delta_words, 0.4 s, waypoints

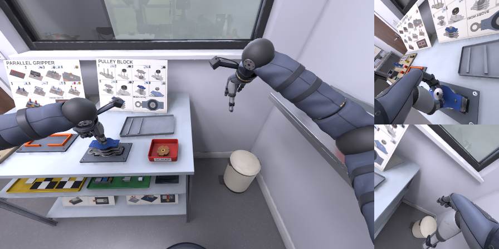R 172 286 470, 0 100 0, 11 0 99, 96, tips 15 -12 123, 21 106 124, 4 106 125, -13 107 122, -28 104 102. L -344 400 362, 0 100 0, 73 0 -68, 22, tips 16 -26 124, 24 -63 125, 6 -64 125, -10 -42 56, -22 -42 51. Base. Camera 489, 0 66 75, 100 0 0

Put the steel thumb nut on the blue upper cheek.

R right 0 L right 1 down 1 cw 47 close 15t499486496i498508497m500508497r500500500l501501501 B500500500
